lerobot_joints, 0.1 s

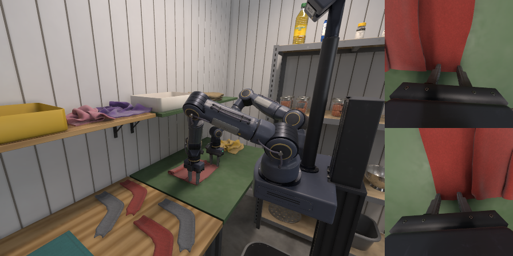R joints 11 68 23 91 -67 46 -33, 494 -114 20, 0 0 -100, 100 0 0, 40. L joints 11 65 18 93 -63 41 -37, 489 140 19, 0 0 -100, -100 0 0, 39. Torso joints 591. Base. Camera -37 904 585, 56 -79 -27, -82 -58 1
{"right_j1.pos": 10.9, "right_j2.pos": 68.0, "right_j3.pos": 23.3, "right_j4.pos": 90.9, "right_j5.pos": -67.1, "right_j6.pos": 46.3, "right_j7.pos": -33.3, "right_grip.pos": 36, "left_j1.pos": 10.7, "left_j2.pos": 64.9, "left_j3.pos": 18.0, "left_j4.pos": 93.2, "left_j5.pos": -63.4, "left_j6.pos": 41.5, "left_j7.pos": -37.2, "left_grip.pos": 36, "t1.pos": 590.6, "forward.pos": 0.0, "left.pos": 0.0, "turn_left.pos": 0.0}

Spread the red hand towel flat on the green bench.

{"right_j1.pos": 10.9, "right_j2.pos": 68.4, "right_j3.pos": 23.0, "right_j4.pos": 90.6, "right_j5.pos": -67.4, "right_j6.pos": 45.9, "right_j7.pos": -33.2, "right_grip.pos": 36, "left_j1.pos": 10.6, "left_j2.pos": 65.4, "left_j3.pos": 17.7, "left_j4.pos": 93.0, "left_j5.pos": -63.7, "left_j6.pos": 41.1, "left_j7.pos": -37.0, "left_grip.pos": 36, "t1.pos": 590.6, "forward.pos": -0.1, "left.pos": 0.0, "turn_left.pos": 0.0}
